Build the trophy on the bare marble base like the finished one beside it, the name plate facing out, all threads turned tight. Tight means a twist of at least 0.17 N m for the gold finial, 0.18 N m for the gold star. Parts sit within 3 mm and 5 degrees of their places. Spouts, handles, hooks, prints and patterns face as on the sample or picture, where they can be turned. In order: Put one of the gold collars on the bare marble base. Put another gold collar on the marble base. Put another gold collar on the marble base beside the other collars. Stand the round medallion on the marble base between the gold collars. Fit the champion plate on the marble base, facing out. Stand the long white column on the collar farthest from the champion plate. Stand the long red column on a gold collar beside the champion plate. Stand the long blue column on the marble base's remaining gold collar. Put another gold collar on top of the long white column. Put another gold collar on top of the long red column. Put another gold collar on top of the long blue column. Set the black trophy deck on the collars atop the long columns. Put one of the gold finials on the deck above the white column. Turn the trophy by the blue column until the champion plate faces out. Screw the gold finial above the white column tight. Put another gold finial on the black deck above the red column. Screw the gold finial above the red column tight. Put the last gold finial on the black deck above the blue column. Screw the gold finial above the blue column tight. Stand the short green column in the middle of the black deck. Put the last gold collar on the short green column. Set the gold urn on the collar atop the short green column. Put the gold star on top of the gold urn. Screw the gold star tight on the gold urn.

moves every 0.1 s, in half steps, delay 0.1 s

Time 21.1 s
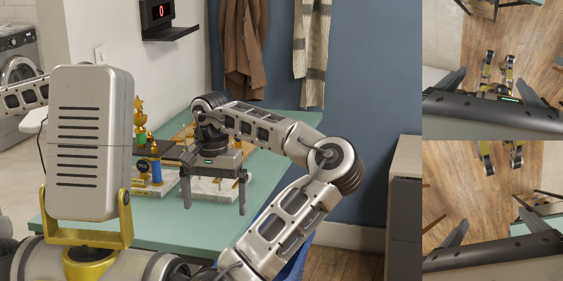C519 R496640541500600500406500534110e549599494 L435623547500600500594500467110e366590550

hold
R500496500 L500496500
R500488500e500488500 L500488500e500488500
R500478500e500476500 L500478500e500476500
R500468500e500466500 L500468500e500466500
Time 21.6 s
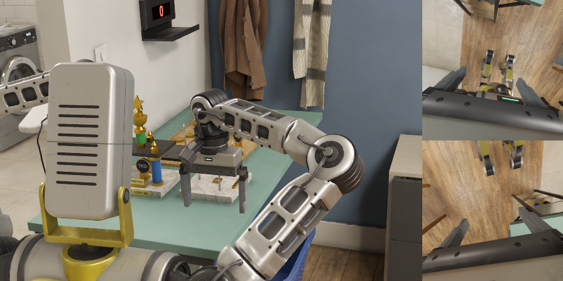C519 R496638541500600500406500534110e549598494 L435621547500600500594500467110e366589549

R500458500e500460500 L500458500e500460500
R500448500e498456500 L500448500e502456500
R500450500e498456500 L500450500e502456500
R500456500e500458500 L500456500e500458500
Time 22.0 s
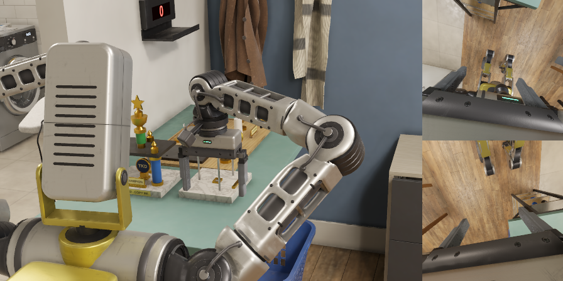C519 R497628541500600500406500534110e549589494 L435611547500600500594500467110e366580549

R500460500e500458500 L500460500e500458500
R500460500e500458500 L500460500e500458500
R500458500e500458500 L500458500e500458500
R500458500e500458500 L500456500e500458500
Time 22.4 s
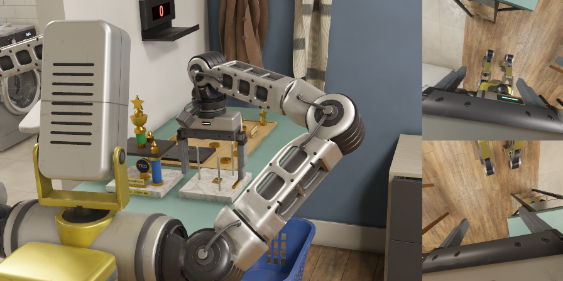C519 R497619541500600500406500534110e549580494 L435602547500600500594500467110e366571549

R500460500e500460500 L500460500e500458500
R500460500e500460500 L500462500e500460500
R500460500e500460500 L500460500e500460500
R500460500e500460500 L500458500e500460500
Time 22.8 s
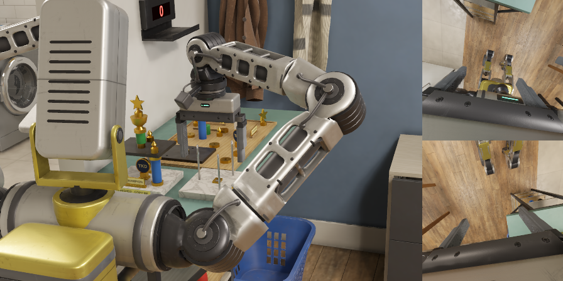C519 R497610541500600500406500534110e549571494 L435593547500600500594500467110e366562549

R500462500e500460500 L500460500e500460500
R500460500e500460500 L500462500e500460500
R500460500e500460500 L500462500e500460500
R500460500e500460500 L500460500e500460500
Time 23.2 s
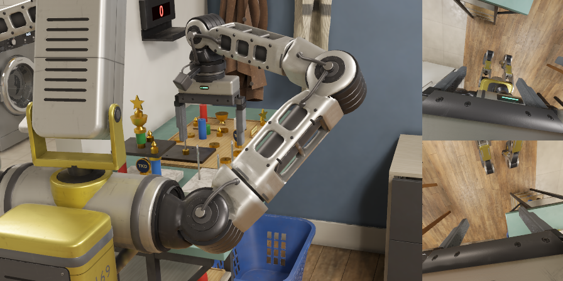C519 R497601541500600500406500534110e549562493 L435585547500600500594500467110e366553549

R500462500e500460500 L500460500e500460500
R500466500e502462500 L500466500e499462502
R500476500e502466501 L500478500e497466503
R500490500 L500490500
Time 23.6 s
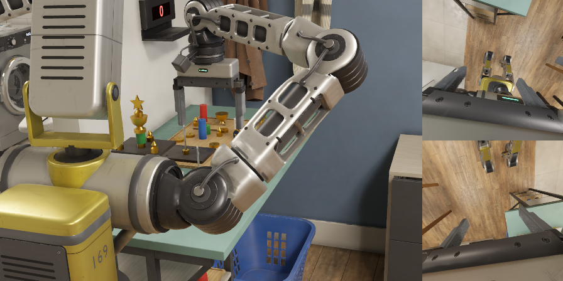C519 R496593541500600500406500534110e549553493 L435577547500600500594500467110e366545549

hold
hold
hold
hold
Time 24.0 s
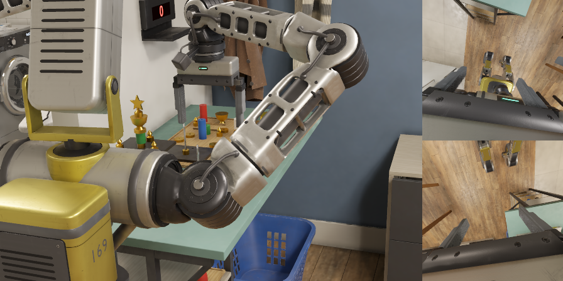C519 R497593541500600500406500534110e549551494 L435576547500600500594500467110e366542550

R521498495500510500500 L486516510
R547498489500520500500 L470536520
R570500483500528500500 L457554527
R581500478500534500500e536526446 L448564531
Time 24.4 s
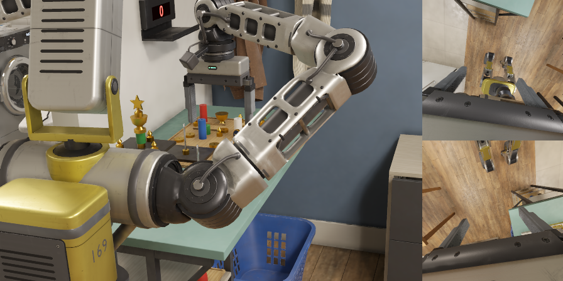C519 R503592539500600500410500543110e552553491 L431581550500600500594500467110e362545551

R584500473500538500500e535528440 L444568534
R583498470500538500500e531532443 L444568534
R583500468500538498500e528534444 L444568534
R582500466500538498500 L444568534
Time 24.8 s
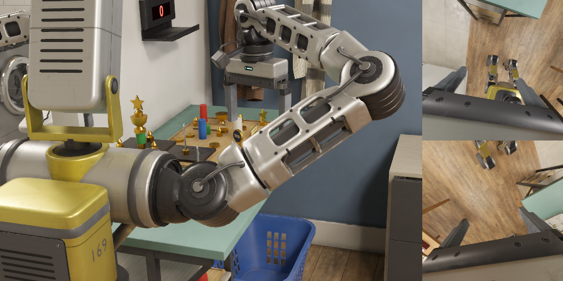C519 R521592533499600500425499566110e560560478 L419596557501600500594499467110e350557553

R581500462500536500500 L444568534
R578500458500536500500 L445568536
R569500461500532498500e511530454 L445568536
R554498468498526499500e502512456 L444568534
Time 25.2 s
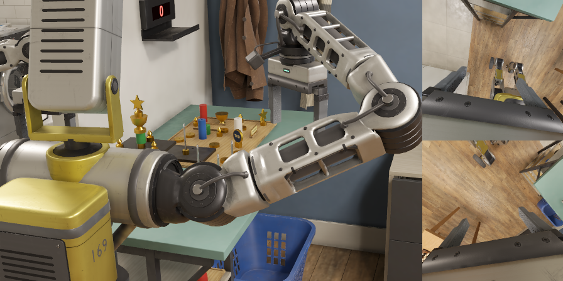C519 R539593525499600501446499584110e565569467 L407612565501600500594499467110e339571552

R538498476498518500500e496500466 L444568534
R523500484500512500500e496500476 L444568534
R513500493e497498488 L445566536
R504500499500502498500 L446564534
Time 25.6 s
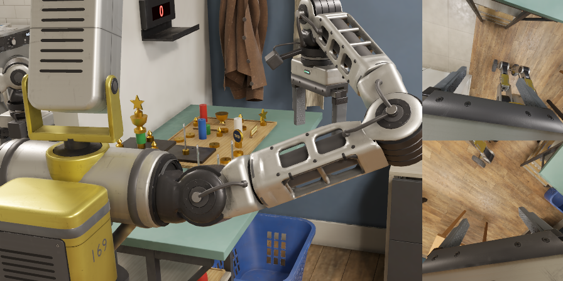C519 R546593520499600500457499590110e565571459 L395627572500600499594499467110e330585547

L452558530
L461548524
L473534517
L482522511
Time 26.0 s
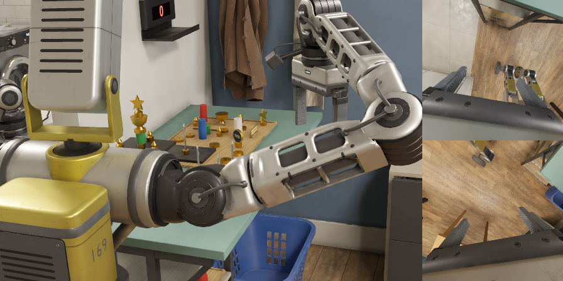C519 R546593520500600500457500590110e565571459 L385639578500600499594499467110e325594540

L491510506
hold
hold
hold
hold
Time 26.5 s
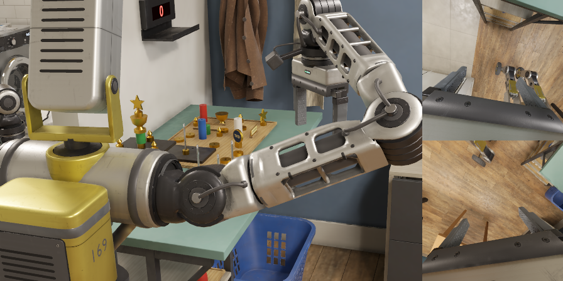C519 R546593520500600500457500590110e565571459 L383641579500600500594500467110e324596539

hold
B501500495
B503500487
B505500478
R502500499 B507500470
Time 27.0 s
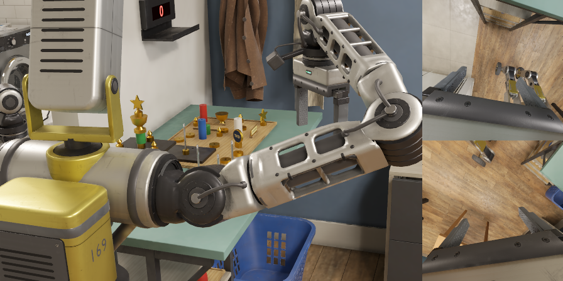C519 R547593519500600500459500591110e565571457 L385640581500600500594500465110e325596541

L502500499 B509500461
B510499453
L503500501 B512499446
R501500497 B513499439
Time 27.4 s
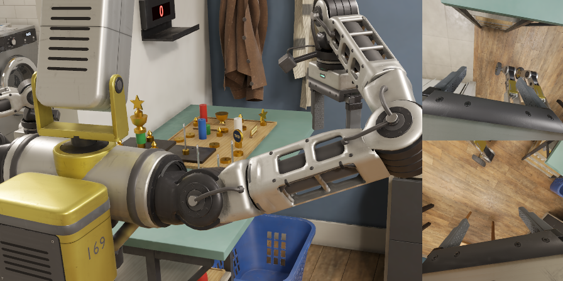C519 R553592510500600500469500595110e563571446 L399641589500600500589500455110e335596557

B515499433
B516499428
B517499425
B517499422
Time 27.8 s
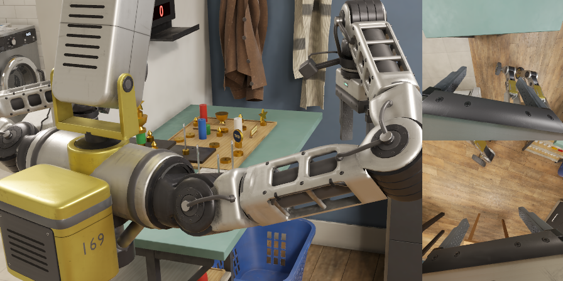C519 R560592492500600500489500599110e557571428 L425640601500600500578500438110e356595582

B518499420
B518499418
B518498418
B517498420
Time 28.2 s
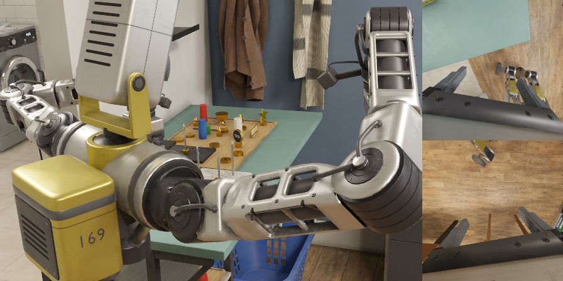C519 R563592470500600500513500599110e545571408 L459641608500600500561500421110e387595607

B517499422
B517499425
B516499429
B514499434
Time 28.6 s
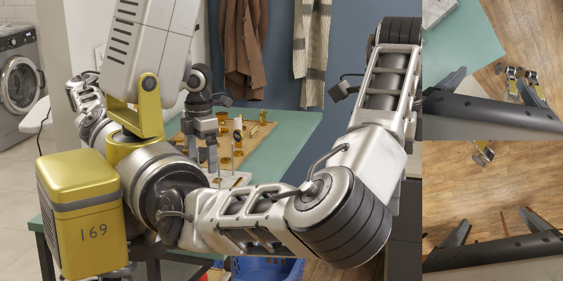C519 R561592448500600500536500593110e529571392 L492641607500600500541500409110e423595622

B513499440
B512500447
B510500454
B508500462
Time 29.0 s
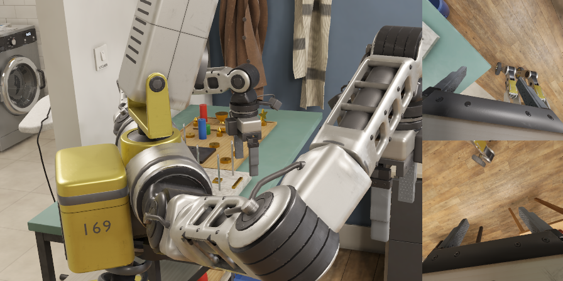C519 R556593431500600500553500585110e515571382 L518640600500600500523500403110e452595628

B507499470
R499500502 B505500479
R501500502 L499500502 B503500488
L497500503
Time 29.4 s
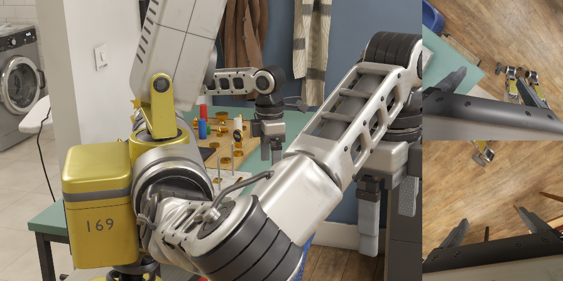C519 R553593423500600500561500579110e507571378 L531640595500600500514500401110e468595629

L498500501 B503500502
B507500505
B513500508
B518500510
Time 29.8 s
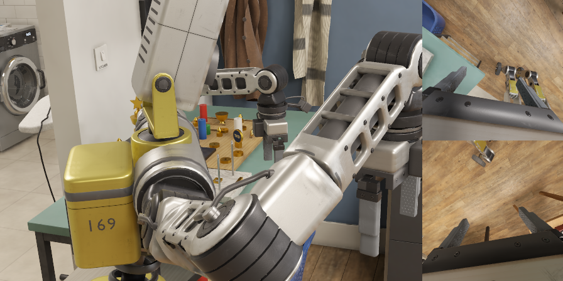C519 R554592423500600500561500579110e508571379 L532640595500600500514500401110e469596629

B522500513
B526500515
B530501518
B534501520
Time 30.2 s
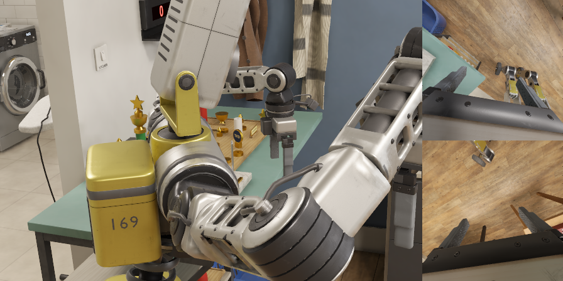C519 R566592428500600500558500582110e522571382 L537640599500600500517500402110e473596630

R503500503 B539501523
L500500500 B543501525
B546501527
B549501529
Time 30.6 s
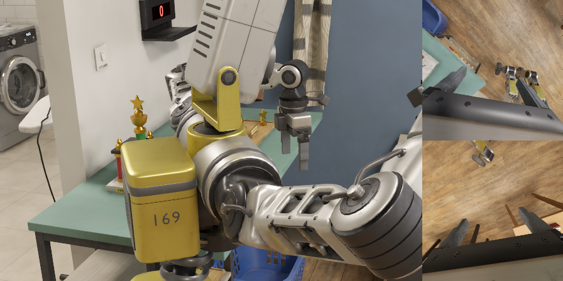C519 R587592438500600500552500585110e546570389 L546640606500600500524500403110e480596633

B553501531
B556502533
B559502535
B562502537
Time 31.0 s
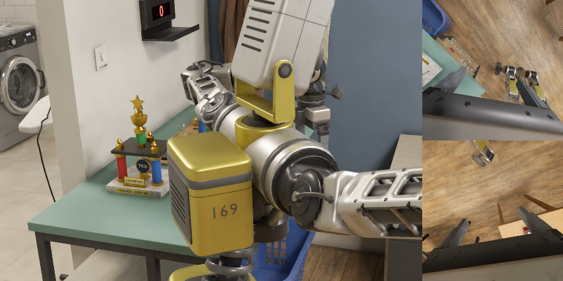C519 R615592453500600500544500590110e578570400 L558640617500600500533500406110e490596638

B565502539
L500500500 B567503540
B569503540
B570503541
